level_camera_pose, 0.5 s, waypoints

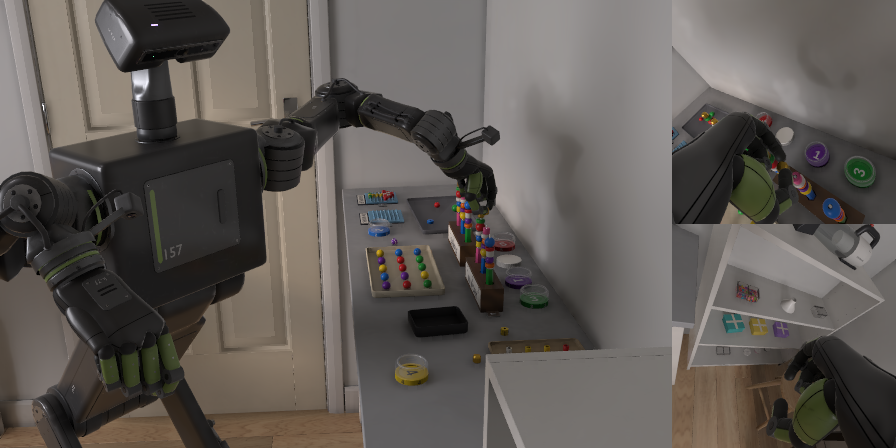R -218 420 674, 1 100 0, 82 -1 -57, 13, tips 17 27 106, 18 67 107, 7 44 74, -10 40 66, -21 39 60. L 280 487 1396, 23 97 -11, -55 3 -83, 2, tips 18 -34 106, 18 -59 108, 7 -44 69, -10 -41 61, -21 -40 55. Base. Camera 660, -1 34 94, 100 4 0
R445605419501600500582499443013t500500500i500500500m500500500r500500500l500500500 L570622599523597489445503417002t500500500i500500500m500500500r500500500l500500500 B500500500

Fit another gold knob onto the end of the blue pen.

Rt500499500r500501500 L571625598523597489445503417000t500499499i500502499r500500501
